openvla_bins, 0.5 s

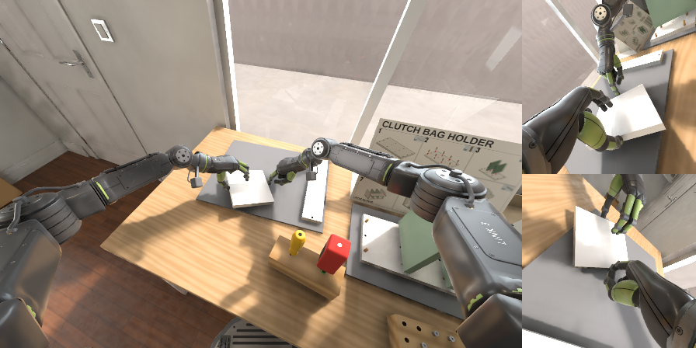R 92 40 747, 0 68 74, -94 -25 24, 0, tips 33 78 94, 27 106 123, 5 41 64, -10 38 59, -22 38 55. L -87 28 699, 27 60 76, -87 49 -8, 59, tips 15 -8 125, 24 -82 125, 6 -82 125, -10 -40 67, -22 -39 60. Base. Head 0 47. Camera 607, 0 -68 -74

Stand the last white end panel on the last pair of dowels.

128 129 130 128 128 128 0 128 128 128 129 130 127 128 128 128 128 128 128 128 128 128 147 96 102 125 119 136 102 128 127 128 128 128 128 128 128 128 128 128 128 128 128 128 128 128 128 128 128
